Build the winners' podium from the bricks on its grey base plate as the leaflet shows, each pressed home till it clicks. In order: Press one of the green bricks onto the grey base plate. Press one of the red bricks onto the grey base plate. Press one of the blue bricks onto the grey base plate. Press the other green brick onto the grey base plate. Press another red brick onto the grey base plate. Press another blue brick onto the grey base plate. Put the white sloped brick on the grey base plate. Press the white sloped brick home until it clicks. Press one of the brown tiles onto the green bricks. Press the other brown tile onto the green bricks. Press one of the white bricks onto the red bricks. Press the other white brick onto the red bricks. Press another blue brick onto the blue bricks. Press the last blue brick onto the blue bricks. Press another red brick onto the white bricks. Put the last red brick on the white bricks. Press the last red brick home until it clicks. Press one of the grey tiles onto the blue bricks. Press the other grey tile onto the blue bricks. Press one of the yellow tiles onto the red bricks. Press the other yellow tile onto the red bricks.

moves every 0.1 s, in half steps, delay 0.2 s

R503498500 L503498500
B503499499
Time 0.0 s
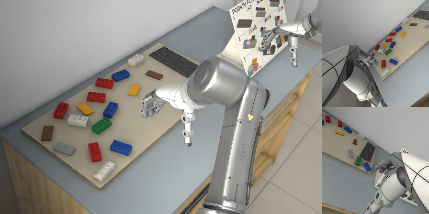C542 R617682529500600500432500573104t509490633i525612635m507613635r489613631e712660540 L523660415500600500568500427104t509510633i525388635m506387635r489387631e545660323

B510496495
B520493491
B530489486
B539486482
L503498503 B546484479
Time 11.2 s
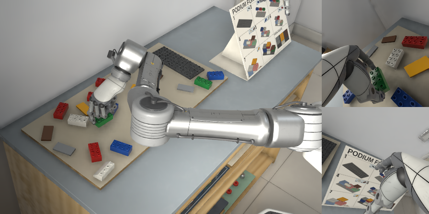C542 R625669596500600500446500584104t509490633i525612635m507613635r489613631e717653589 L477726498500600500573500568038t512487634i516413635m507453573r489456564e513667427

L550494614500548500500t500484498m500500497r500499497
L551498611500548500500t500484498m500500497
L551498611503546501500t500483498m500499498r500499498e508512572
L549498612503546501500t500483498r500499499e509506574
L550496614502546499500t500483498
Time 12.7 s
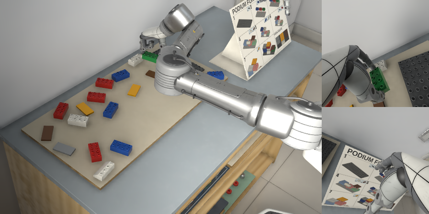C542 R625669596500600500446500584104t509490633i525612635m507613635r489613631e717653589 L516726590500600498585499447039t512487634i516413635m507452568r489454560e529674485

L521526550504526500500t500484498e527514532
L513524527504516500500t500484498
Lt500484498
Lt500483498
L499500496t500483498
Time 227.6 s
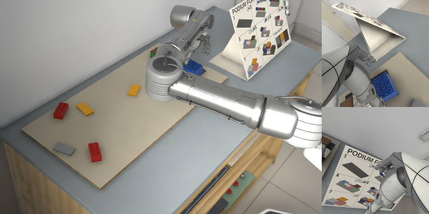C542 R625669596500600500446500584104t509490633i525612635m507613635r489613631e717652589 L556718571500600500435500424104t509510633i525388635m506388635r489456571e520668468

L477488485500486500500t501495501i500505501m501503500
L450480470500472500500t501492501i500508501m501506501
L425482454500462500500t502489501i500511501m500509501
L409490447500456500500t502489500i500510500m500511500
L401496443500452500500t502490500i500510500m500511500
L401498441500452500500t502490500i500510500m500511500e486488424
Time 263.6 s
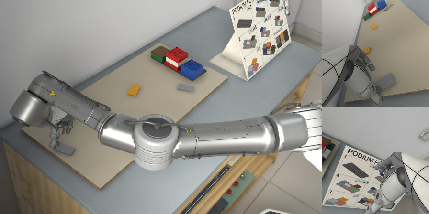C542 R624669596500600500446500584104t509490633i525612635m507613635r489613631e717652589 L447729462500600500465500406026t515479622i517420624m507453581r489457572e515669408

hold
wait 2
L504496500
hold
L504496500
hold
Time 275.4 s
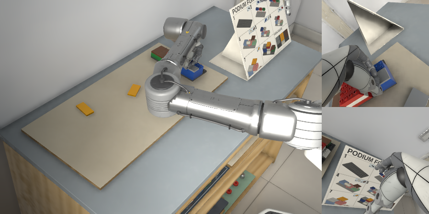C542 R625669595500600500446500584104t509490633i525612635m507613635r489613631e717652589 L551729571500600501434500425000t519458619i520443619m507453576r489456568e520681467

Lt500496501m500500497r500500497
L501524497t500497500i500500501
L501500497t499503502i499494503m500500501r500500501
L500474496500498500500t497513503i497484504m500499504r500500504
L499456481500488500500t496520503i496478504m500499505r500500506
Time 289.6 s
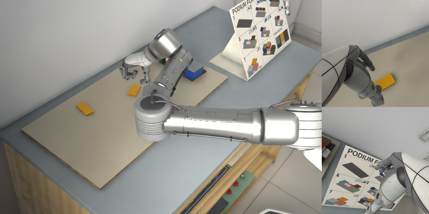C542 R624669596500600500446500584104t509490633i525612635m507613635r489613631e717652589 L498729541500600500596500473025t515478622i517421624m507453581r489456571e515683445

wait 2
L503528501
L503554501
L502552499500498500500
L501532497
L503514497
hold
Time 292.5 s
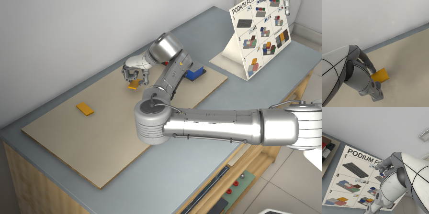C542 R624669596500600500446500584104t509490633i525612635m507613635r489613631e717652589 L500727543501600502595500468012t516469622i518429624m507453571r489456563e515685444

L563446559506520498500e507484553
L576466572507520497500t500492498m500499498r500499498e512492566
L584484579507520497500t500492498e518504570
L584492579507520497500t500492498m500498499r500499499
L584498579507520497500t500491497
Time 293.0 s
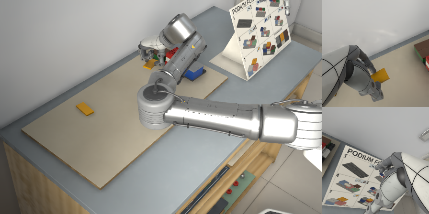C542 R624669596500600500446500584104t509490633i525612635m507613635r489613631e717652589 L519717562504600507587500451013t516470623i518429624m507452568r489454560e517681457

L582500574507520497500t500491497
L573502569507518495500t500491497
L562504558507516495500t500491498e525510550
L546512542506512498500t500492498e520510535
L532516528504508499500t500492498
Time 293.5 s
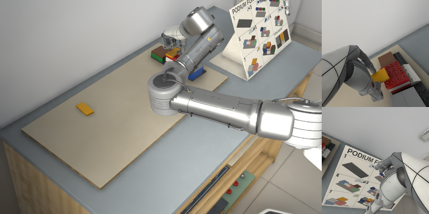C542 R625669596500600500446500584104t509490633i525612635m507613635r489613631e717652589 L537718580508599511578500438013t516469623i518429624m507451568r489454560e524685474

L518512514504504499500t500491497
Lt500491497
Lt500491497
Lt500492497
Lt500492497
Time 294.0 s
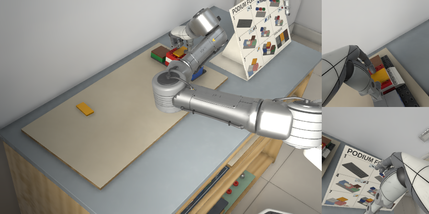C542 R625669596500600500446500584104t509490633i525612635m507613635r489613631e717652589 L542720584509599513576501435013t516469623i518429624m507451568r489454560e526687477

Lt500492497
L499498496t500491498
Lt500491498
Lt500491498
Lt500491497
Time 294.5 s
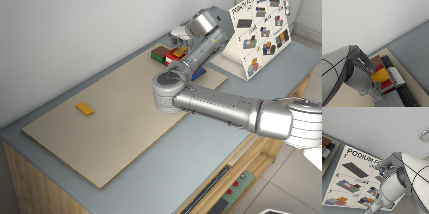C542 R625669596500600500446500584104t509490633i525612635m507613635r489613631e717652589 L542720584509599513576501435013t516469623i518429624m507451568r489454560e526687477

Lt500492497
Lt500492497
L499502498497502503500t500492497
L500510500491502505500t500491498
L502512499491500505500t500491498
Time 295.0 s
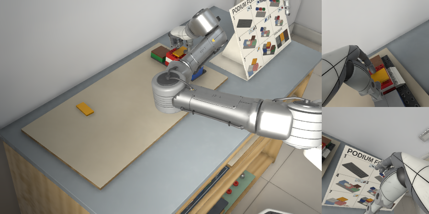C542 R625669596500600500446500584104t509490633i525612635m507613635r489613631e717652589 L541721584508599511575501434014t516470622i518429624m507451568r489454560e526687477

L505506496t500491498
Lt500492497
L505498496t500491497
L504500500t500492497
L501500502t500492497
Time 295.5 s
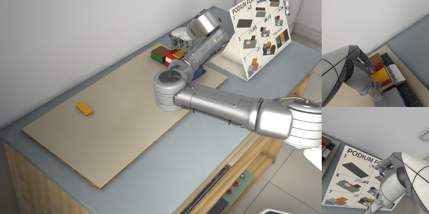C542 R625669596500600500446500584104t509490633i525612635m507613635r489613631e717652589 L542722583506599508575501434013t516469623i518429624m507451568r489454560e527686479

L496500501t500491497
L496498500t500491497
L497498497t500491497
L500498496t500491497
Lt500491497
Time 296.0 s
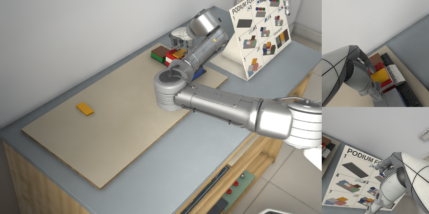C542 R625669596500600500446500584104t509490633i525612635m507613635r489613631e717652589 L542722584506599508576501434014t516470622i518429624m507451568r489454560e527687479

Lt500491498
Lt500492498
Lt500492498
Lt500492498
Lt500496499i501504499
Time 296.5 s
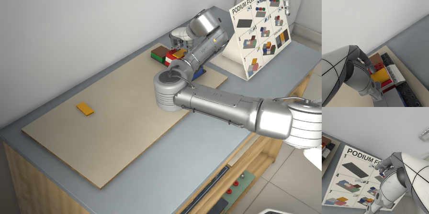C542 R625669596500600500446500584104t509490633i525612635m507613635r489613631e717652589 L542722584506599508575501434014t516469622i518429624m507451568r489454560e527687479

Lt500500499i500500501
L501496497t500501500i500499500
hold
L501490497t500502500i500498499
L501480497t500503500i500498500m500501502r500501502
L501480497t499503500i499497500m500501506r500502505
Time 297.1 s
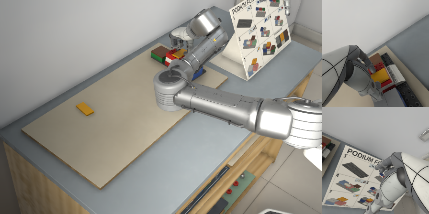C542 R625669596500600500446500584104t509490633i525612635m507613635r489613631e717652589 L542722584506599508576501434015t516470622i518428624m507451568r489454560e527686479

L501490497m500502508r500503507
Li500499500m500501508r500502507
Lm500500506r500500506
hold
L500498500495502504500t500496500i500504500m500500503r500500502
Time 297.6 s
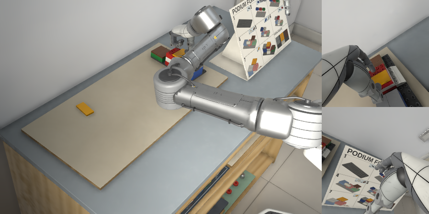C542 R625669596500600500446500584104t509490633i525612635m507613635r489613631e717652589 L542719584506599508576501434018t516473622i517425624m507453578r489457569e527685479

L496500501487502511500t501493500i500507500
L494500502485500512500t502490500i501510500
Lt501495500i501505500
Li500503500
Lt501495499i501505498m500500499r500500499
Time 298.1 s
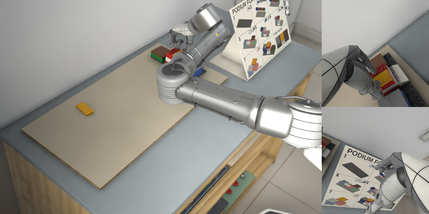C542 R625669596500600500446500584104t509490633i525612635m507613635r489613631e717652589 L541720584500600500575500434005t517465622i518434624m507453580r489457571e529683483

L499502498t500499500i500502500m499500500r500500501
L502508499t500497499i500503499m499500499r500499500
L502516499t500500501i500500501m499500500r500500501
L499522498
L499526496m500500501
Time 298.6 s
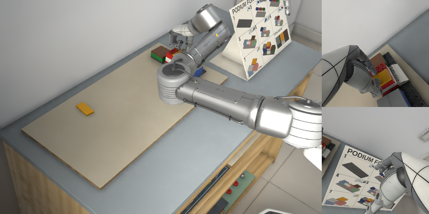C542 R625669596500600500446500584104t509490633i525612635m507613635r489613631e717652589 L541722584500600500575500434001t518462622i519437623m506453580r489456571e529684483

L500536496
L499538498t500501501i499499501
L499536498
Lt500498501i500501501m500500499r500500499
Lt500494499i500504499m500500497r500500497
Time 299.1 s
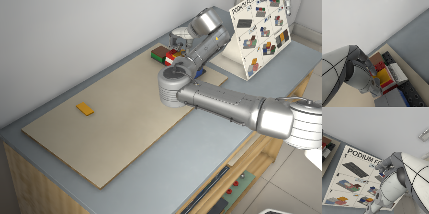C542 R625669595500600500446500584104t509490633i525612635m507613635r489613631e717652589 L541723584500600502575501434000t518462620i519438621m507453580r489457572e530686483

L500532496496500500500t501489498i502508498m500500496
L500514496t500493499i501505499m500500498
L499484498t498505503i498493503m500500501r500500501
L490462491498496501500t497518504i497481504m500500502r500500502
L476450475500488500500t496522503i496479503m500500503r500500502
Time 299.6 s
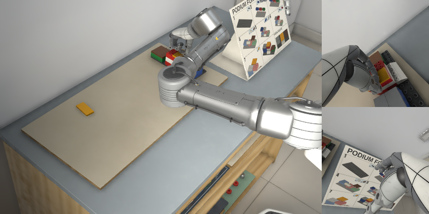C542 R624670596500600500446500584104t509490633i525612635m507613635r489613631e717653589 L540722584500600500575500434000t518459620i519439621m507454578r489457569e530685483

L457460454500476500500
L435478437500468500500i499494500m500499502r500500501e477490462
L417492427500462500500i500498500e473494450
L410498421498458501500e474498448
L409500419498456501500e476500449
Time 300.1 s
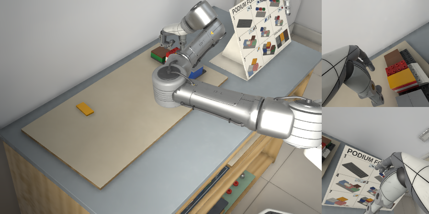C542 R625669596500600500446500584104t509490633i525612635m507613635r489613631e718652589 L527715572500600501588500453026t515479622i517421623m507453581r489457571e524681474

L409500419498456501500e480500452
L409496419498456501500e482496453
L409498419498456501500e485496454
L412500420498458501500e487496460
L412500420498458501500
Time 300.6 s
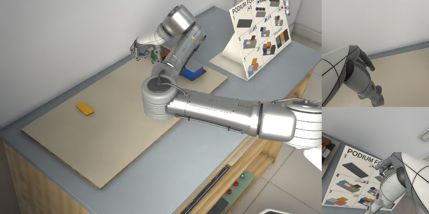C542 R625669596500600500446500584104t509490633i525612635m507613635r489613631e717652589 L499715548500600501600500496026t515479622i517420623m507453581r489457571e518680460

L412498420498456501500e490488468
L412498420500456500500e489472466
L412498420500458500500e491476471
L413498422499458503500e495490482
L415506423499458503500e498498488
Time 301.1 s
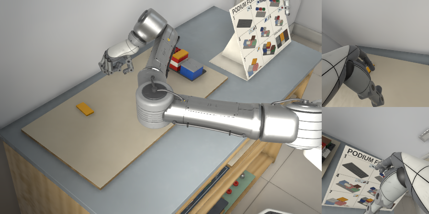C542 R624669596500600500446500584104t509490633i525612635m507613635r489613631e717652589 L475716527501600500593499536026t515479622i517420623m507453581r489457572e514676449

L421520427498460501500
L437532441498466501500
L457542459501472502500
L474544478501478502500
L489542489499482503500
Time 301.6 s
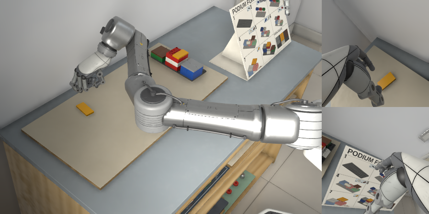C542 R624669596500600500446500584104t509490633i525612635m507613635r489613631e717652589 L457724511501600501577499564026t515479622i517420623m507453581r489457572e514678446

L499530496499488503500
L501512497
hold
L504496499
hold
